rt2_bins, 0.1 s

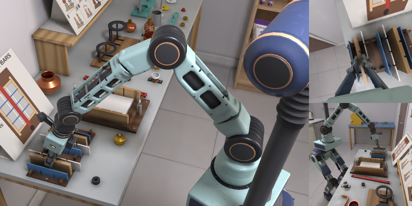R 564 298 823, 33 12 -94, 35 -94 0, 11. Base. Camera -145 747 1807, 41 -62 -67, -80 -60 6

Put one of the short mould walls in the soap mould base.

0 128 126 140 128 128 126 255 128 128 128
